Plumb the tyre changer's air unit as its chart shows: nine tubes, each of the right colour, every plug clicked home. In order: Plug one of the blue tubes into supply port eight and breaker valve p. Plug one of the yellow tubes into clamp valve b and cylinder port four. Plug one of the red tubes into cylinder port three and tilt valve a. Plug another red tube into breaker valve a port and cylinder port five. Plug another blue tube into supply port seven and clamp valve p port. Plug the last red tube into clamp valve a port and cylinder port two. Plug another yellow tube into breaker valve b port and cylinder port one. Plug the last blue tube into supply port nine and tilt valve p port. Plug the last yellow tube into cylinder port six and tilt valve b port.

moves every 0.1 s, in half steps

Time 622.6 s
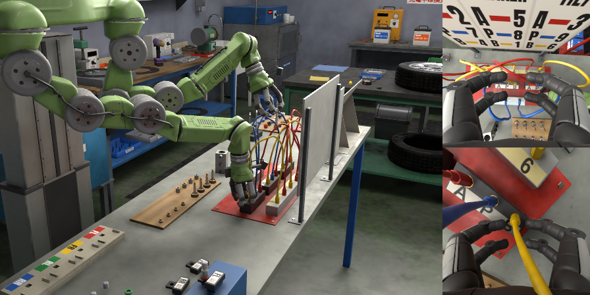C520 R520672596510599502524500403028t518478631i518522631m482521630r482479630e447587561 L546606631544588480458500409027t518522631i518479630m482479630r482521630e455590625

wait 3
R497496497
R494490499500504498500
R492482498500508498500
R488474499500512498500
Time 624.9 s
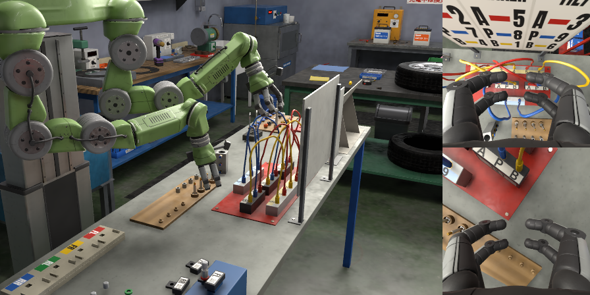C520 R494656595524597504517500401028t518478631i518522631m482521630r482479630e414598550 L546605631544588480458500409027t518522631i518479630m482479630r482521630e455590625

hold
hold
R495494478 L491498486
R490490455 L484498470500498500500
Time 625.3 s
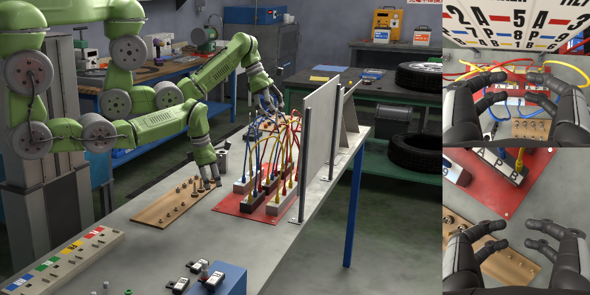C520 R494656594523597504517500401028t518478631i518522631m482521630r482479630e414598549 L546606631544588480458500409027t518522631i518479630m482479630r482521630e454591625

R484486427500500502500 L478500452500494500500
R480480407499498504500 L474500441502492500500
R480478399499498504500 L472502434502492502500
R480480399499500504500 L472502434500494502500
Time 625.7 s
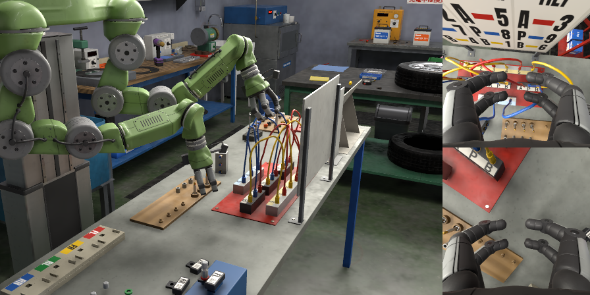C520 R491652575522597504518500402028t518478631i518522631m482521630r482479630e407598540 L541606619544588483463501407027t518522631i518479630m482479630r482521630e450594620

R480480399499500506500 L473504439500494502500
R481480400 L473504439500492502500
R481480400497498503500 L473502439500492502500
R480480399497498503500 L473502437500494502500
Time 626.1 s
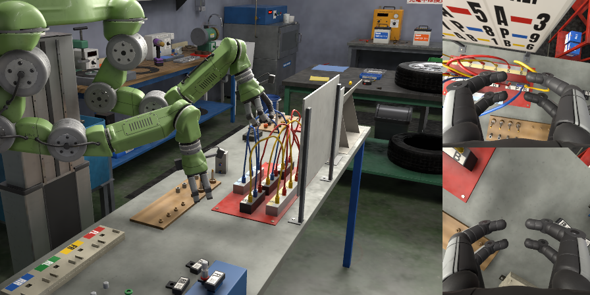C520 R487648554520598504518501402028t518478631i518522631m482521630r482479630e400597533 L536607606544588485468500405027t518522631i518479630m482479630r482521630e445597616

R478480399 L473502437500494502500
R478480397499500504500 L471502436500492502500
R478480399 L471502438500492500500
R478480399497500503500 L469504438500494502500
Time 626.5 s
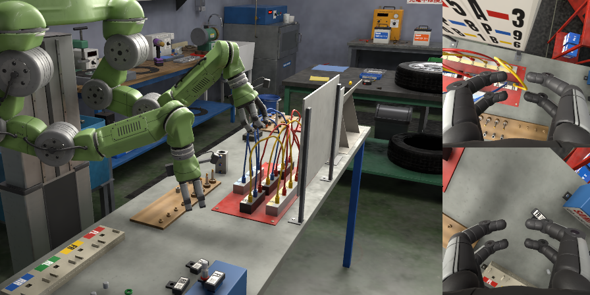C520 R483644532518598504519501402028t518478631i518522631m482521630r482479630e396599529 L530608592545589488474500404027t518522631i518479630m482479630r482521630e442598613

R475480400498500502500 L464508443500496502500
R475480402498502500500 L460510448500496500500
R470482403498504498500 L453514455
R468482403499504496500 L447516462
